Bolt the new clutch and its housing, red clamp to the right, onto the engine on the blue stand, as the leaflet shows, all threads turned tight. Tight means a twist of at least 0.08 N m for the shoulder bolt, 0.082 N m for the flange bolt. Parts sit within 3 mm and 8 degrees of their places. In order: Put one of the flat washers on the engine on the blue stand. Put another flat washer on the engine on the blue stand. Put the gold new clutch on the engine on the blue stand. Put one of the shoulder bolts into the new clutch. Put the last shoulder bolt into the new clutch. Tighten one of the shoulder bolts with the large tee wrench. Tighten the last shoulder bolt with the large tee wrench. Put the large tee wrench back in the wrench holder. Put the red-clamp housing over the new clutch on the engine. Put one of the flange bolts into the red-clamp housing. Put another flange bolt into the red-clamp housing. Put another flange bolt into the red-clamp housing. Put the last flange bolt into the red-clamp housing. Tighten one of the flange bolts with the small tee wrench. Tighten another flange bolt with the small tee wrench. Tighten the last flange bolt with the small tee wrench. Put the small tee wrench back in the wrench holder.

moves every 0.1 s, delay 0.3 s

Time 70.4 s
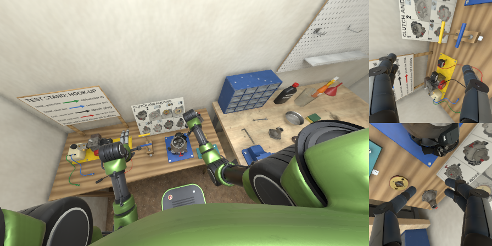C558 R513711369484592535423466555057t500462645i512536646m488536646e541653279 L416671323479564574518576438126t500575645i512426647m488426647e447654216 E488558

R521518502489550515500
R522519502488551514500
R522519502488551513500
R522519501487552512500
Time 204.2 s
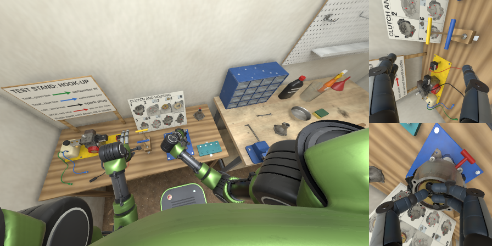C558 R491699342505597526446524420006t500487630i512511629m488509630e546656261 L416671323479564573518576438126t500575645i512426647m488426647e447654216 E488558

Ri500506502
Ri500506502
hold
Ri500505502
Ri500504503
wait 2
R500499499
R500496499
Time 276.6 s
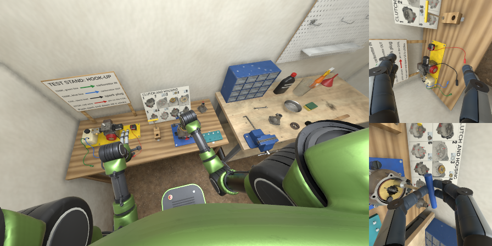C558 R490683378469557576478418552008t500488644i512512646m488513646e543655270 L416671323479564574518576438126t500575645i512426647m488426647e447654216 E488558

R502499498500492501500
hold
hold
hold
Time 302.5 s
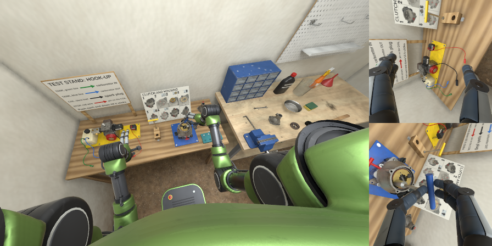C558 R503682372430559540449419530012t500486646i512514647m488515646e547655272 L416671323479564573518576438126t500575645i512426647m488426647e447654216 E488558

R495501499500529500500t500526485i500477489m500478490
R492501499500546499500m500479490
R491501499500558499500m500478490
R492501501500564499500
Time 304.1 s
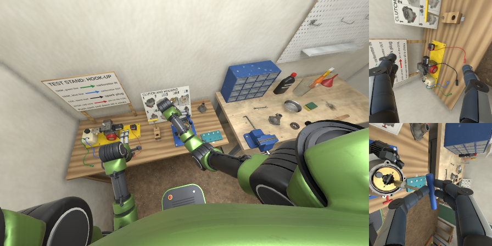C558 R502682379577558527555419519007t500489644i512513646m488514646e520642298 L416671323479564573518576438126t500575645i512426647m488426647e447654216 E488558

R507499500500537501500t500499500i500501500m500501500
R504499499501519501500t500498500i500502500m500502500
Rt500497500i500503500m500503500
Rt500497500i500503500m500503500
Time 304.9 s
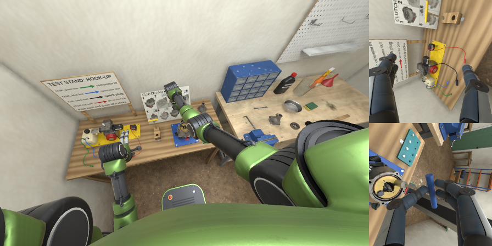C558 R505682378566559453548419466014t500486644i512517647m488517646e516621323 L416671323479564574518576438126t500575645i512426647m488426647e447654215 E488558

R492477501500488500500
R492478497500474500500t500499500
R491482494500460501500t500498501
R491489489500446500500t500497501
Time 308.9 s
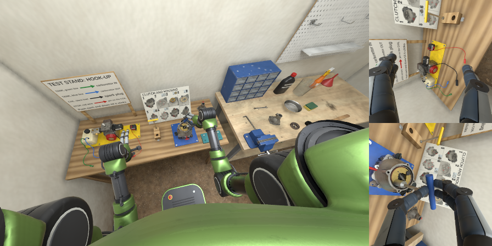C558 R502682373444559558459419542007t500489644i512513647m488513646e547655267 L416671323479564573518576438126t500575645i512426647m488426647e447654216 E488558

R494501507500570500500
R496501508500571500500
R498501508500571500500
R500501508500571500500
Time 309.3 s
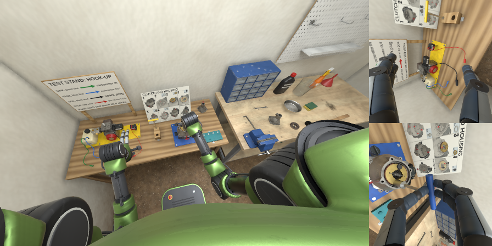C558 R501682376500559581499419559007t500489644i512513647m488513646e543655269 L416671323479564574518577438126t500575645i512426647m488426647e447654217 E488558

R503500508500571500500
R505500507500572500500
R507500506500572500500
R509500505500571501500
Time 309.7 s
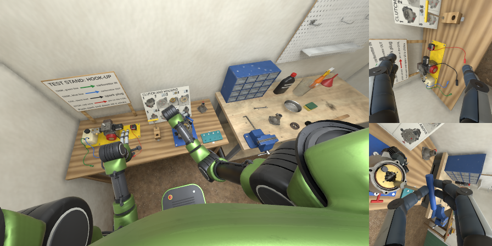C558 R502682379564559549546419536007t500489644i512513647m488513646e524646292 L416671323479564573518576438126t500575645i512426647m488426647e447654216 E488558

R510500504501569501500t500520490i500480491m500480491
R509500502501555501500t500509497i500491497m500491497
R507499500501537501500t500499500i500501500m500501500
R504499499500519501500t500498500i500502500m500502500
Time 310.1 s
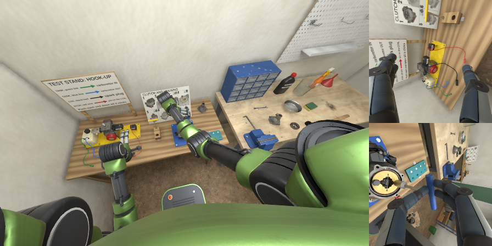C558 R504682379581558493558419496007t500489644i512513647m488513646e516633310 L416671323479564573518576438126t500575645i512426647m488426647e447654216 E488558

Rt500497500i500503500m500502500
Rt500496500i500503500m500503500
hold
R499496500501500500500
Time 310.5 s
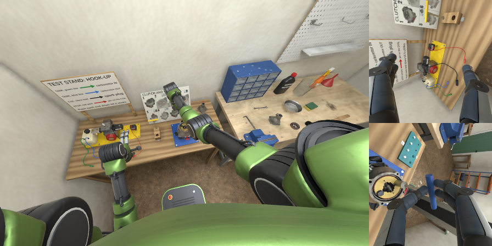C558 R505682378566558453548419467012t500486644i512515647m488516647e516620323 L416671323479564573518576438126t500575645i512426647m488426647e447654215 E488558

R496492502
R494484502500495500500t500499500i500502499
R492478502500488500500t500498501
R491478498500474500500i500501500
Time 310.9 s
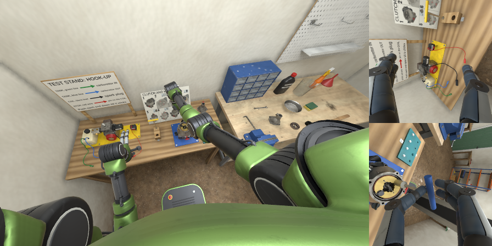C558 R505682379566559453548419466018t500483644i512517647m488518647e516620323 L416671323479564574518576438126t500575645i512426647m488426647e447654215 E488558

R491482494500459500500t500498501
R491489489500446500500
R492494486500437500500
R495498484500432499500
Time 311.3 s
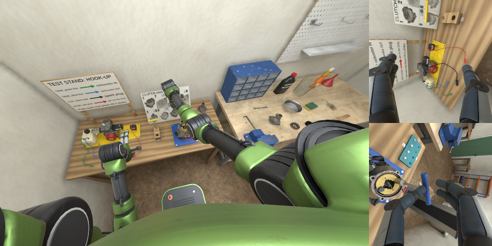C558 R502676380573559466554419475021t500481645i512519646m488519647e514625317 L416671323479564573518576438126t500575645i512426647m488426647e447654215 E488558

R498499483500429499500
R501500483500429499500
R504500483500429499500
R507500484500429499500
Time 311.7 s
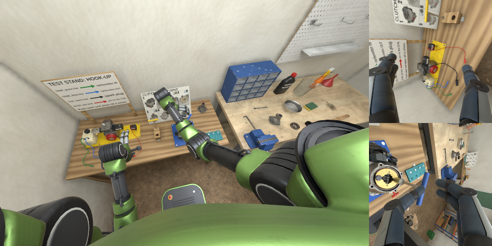C558 R500674377577560523557420517021t500480645i512519647m488519647e520642296 L416671323479564574518576438126t500575645i512426647m488426647e448654216 E488558

R510500485500429499500
R512499488500430500500
R513499490500431500500
R514499493501432500500
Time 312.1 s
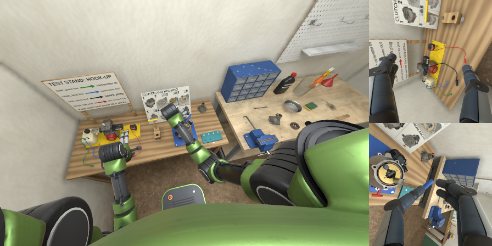C558 R500674374542560569531420551021t500480645i512519647m488519647e533652280 L416671323479564574518576438126t500575645i512426647m488426647e447654216 E488558

R515499496501433500500
R513499498501440500500
R511499499501450500500
R507499499501466500500
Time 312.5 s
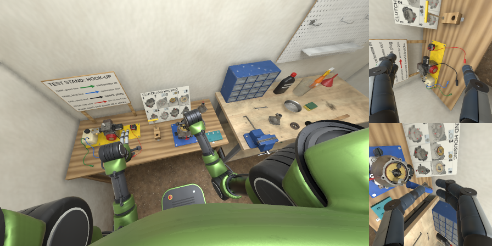C558 R502674372478560577485420558021t500480645i512519647m488519647e546656266 L416671323479564574518577438126t500575645i512426647m488426647e447654216 E488558

R504499499501481500500
hold
hold
hold
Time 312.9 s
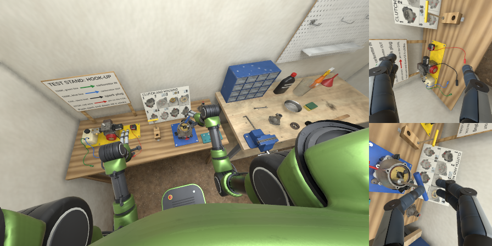C558 R505674371437559551455419538021t500480645i512519647m488519647e547655269 L416671323479564573518576438126t500575645i512426647m488426647e447654216 E488558

hold
R500507499499497500500
R500514500499494500500
R499520501500492500500
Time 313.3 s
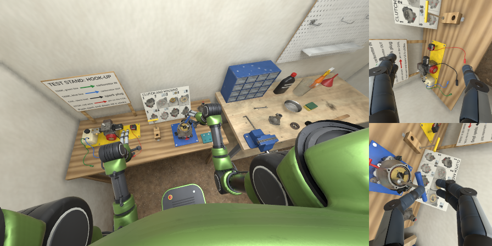C558 R505673371434559547452419534021t500480645i512519647m488519647e547655270 L416671323479564574518577438126t500575645i512426647m488426647e447654216 E488558

R498520502500493500500t500504500i500495500m500495500
R496516503500495500500t500505500m500494500
R495511503t500505500i500494500m500494500
R496506502t500505500i500494500m500494500
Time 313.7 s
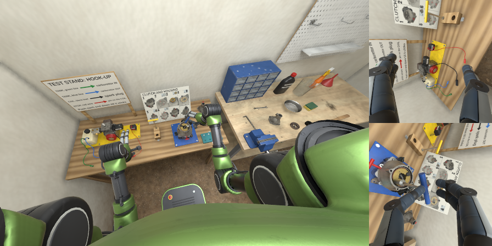C558 R505678371431559542450419531021t500480646i512519647m488518647e547655271 L416671323479564573518576438126t500575645i512426647m488426647e447654216 E488558

R498503500t500505500i500494500m500497500
Rt500505498i500495498m500494498
R499501499500503499500t500514493i500487494m500485493
R498501499500515499500t500523487i500479489m500478489
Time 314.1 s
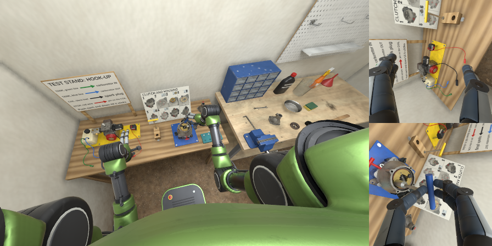C558 R503682372430559540449419530011t500486646i512514647m488514648e547655272 L416671323479564574518576438126t500575645i512426647m488426647e447654216 E488558

R495501499500529499500t500525485i500478489m500476488
R493502499500546500500
R492502499500558500500
R492501501500565500500t500523487i500478489
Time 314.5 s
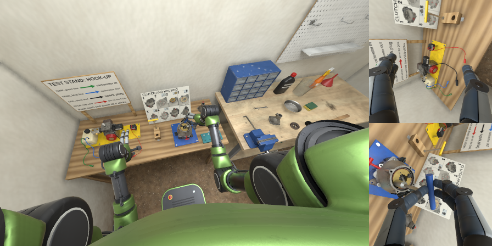C558 R503682372432559543450419532008t500488645i512512647m488513647e547655271 L416671323479564573518576438126t500575645i512426647m488426647e447654216 E488558

R492501503500567500500
R493501506500569500500
R494502507500570500500
R496501508500571499500
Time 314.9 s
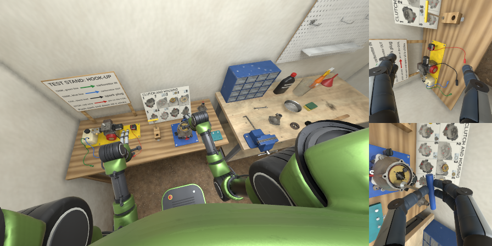C558 R501682374468559574476420555007t500489644i512512646m488513647e547656265 L416671323479564574518577438126t500575645i512426647m488426647e447654217 E488558

R498501508500571499500
R500501507500571500500
R503501507500572500500
R505501507500572500500
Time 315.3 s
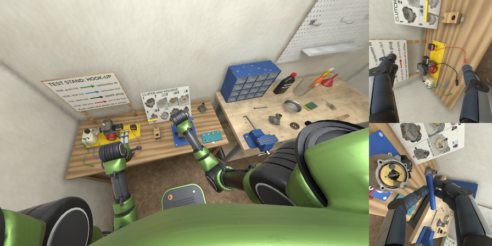C558 R501682377539559571528419552007t500489644i512513646m488513647e532651281 L416671323479564573518576438126t500575645i512426647m488426647e447654216 E488558

R507501506500572500500
R509501505500571501500
R510500503500569501500t500519490i500481491m500479490
R509500501500556501500t500508497i500492497m500491497
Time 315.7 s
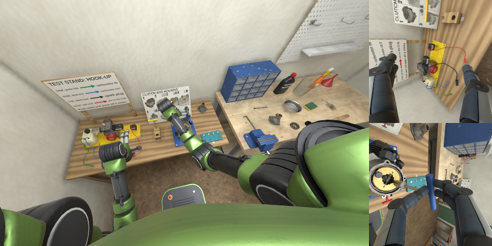C558 R503682379579558519556418514007t500489644i512513646m488513647e518637304 L416671323479564573518576438126t500575645i512426647m488426647e447654216 E488558

R507500500501538501500t500499500i500501500m500501500
R504500499501520501500t500498500i500502500m500502500
Rt500497500i500502500m500502500
Rt500496500i500503500m500503500
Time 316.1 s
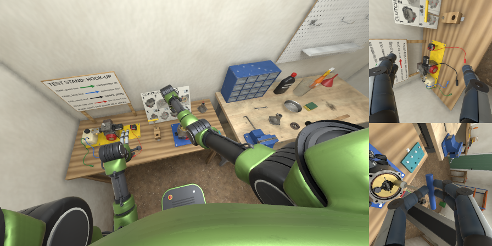C558 R505682379574558465552418476008t500488644i512513646m488513647e515624319 L416671323479564573518576438126t500575645i512426647m488426647e447654216 E488558

Ri500503500
R499496500
R496492502
R494484503500495500500t500499501i500501500m500501500
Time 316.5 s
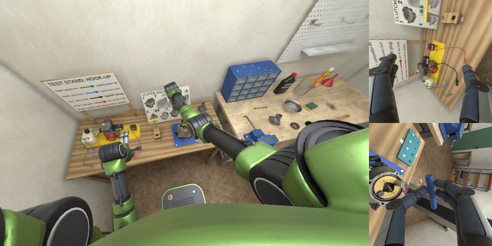C558 R505683378566558453548419466014t500485644i512516647m488517647e516621323 L416671323479564574518576438126t500575645i512426647m488426647e447654215 E488558

R493477502500488500500t500498501m500501499
R492477498500474500500t500498501
R491482494500460500500t500498500
R491489489500446500500
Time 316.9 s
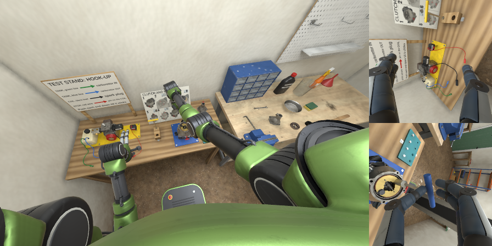C558 R504680379566558453548419467019t500483644i512518647m488519647e515619323 L416671323479564573518576438126t500575645i512426647m488426647e447654215 E488558

R492495486500437500500t500499500
R494498484500432500500
R497499483500430499500
R501500483500429499500
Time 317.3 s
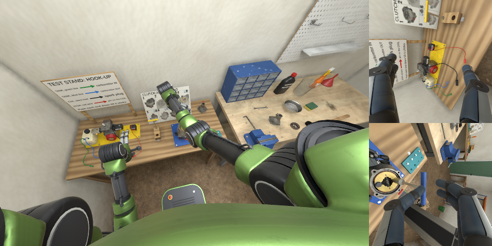C558 R502674379579559483558419488021t500481645i512519647m488519647e514629313 L416671323479564573518576438126t500575645i512426647m488426647e447654215 E488558

R504500483500429499500
R508500484500429499500
R510499485500429499500
R512499488500430499500
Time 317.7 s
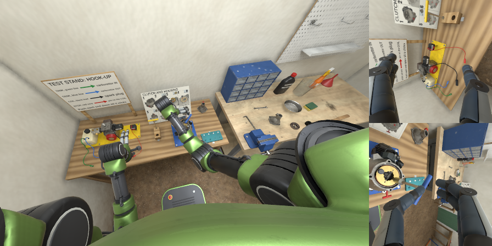C558 R500674376561559552545420538022t500480645i512519647m488519647e528649285 L416671323479564574518576438126t500575645i512426647m488426647e447654216 E488558

R513499490500431500500
R514499493500432500500
R514499495501433500500
R513499498501439500500
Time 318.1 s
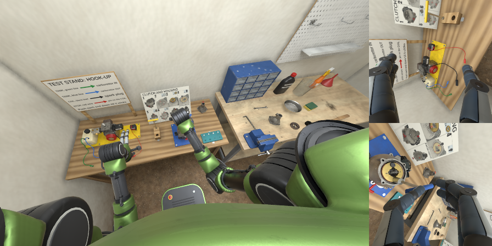C558 R501674373511560579508420559022t500480645i512519647m488519647e541655271 L416671323479564574518577438126t500575645i512426647m488426647e447654216 E488558

R511499499501450500500
R508499500501465500500
R504500499500481500500
hold
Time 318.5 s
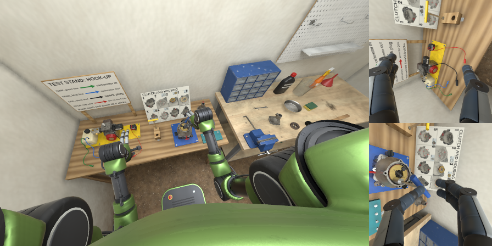C558 R504674371452560564465420548022t500480645i512519647m488519647e547656266 L416671323479564574518576438126t500575645i512426647m488426647e447654216 E488558

hold
R500499498
hold
R500501499
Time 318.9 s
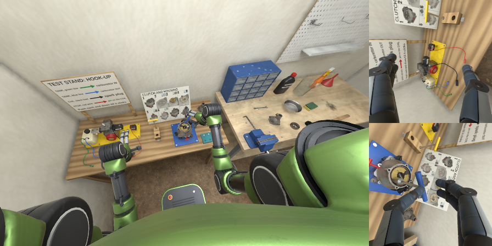C558 R505674370434559547452419535022t500480645i512519647m488519647e547655270 L416671323479564573518576438126t500575645i512426647m488426647e447654216 E488558

R500507500500497500500
R500514500501494500500
R499518502501493500500
R497519502501494500500t500504500i500495500m500495500
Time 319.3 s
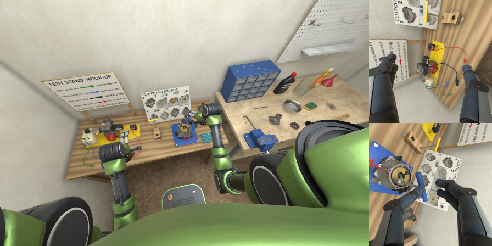C558 R505674371434559547452420535022t500480645i512519647m488519647e547655270 L416671323479564574518576438126t500575645i512426647m488426647e447654216 E488558

R495515503
R495511503t500504500i500495500m500495500
R496506501t500504500i500495500m500495500
R498502500t500504500i500495500m500495500
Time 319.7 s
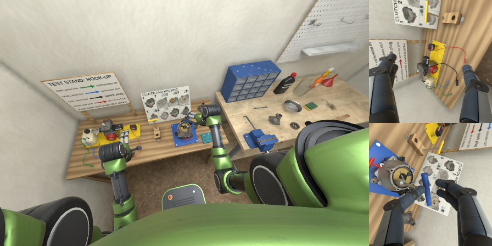C558 R505679371431559542450419531021t500481645i512518647m488519647e547655271 L416671323479564573518576438126t500575645i512426647m488426647e447654216 E488558

Rt500499500i500499500m500498500
R500500499500503500500t500510496i500491496m500492497
R498501499500515500500t500520490i500483492m500484493
R495501499500530500500t500527485i500478489m500479489
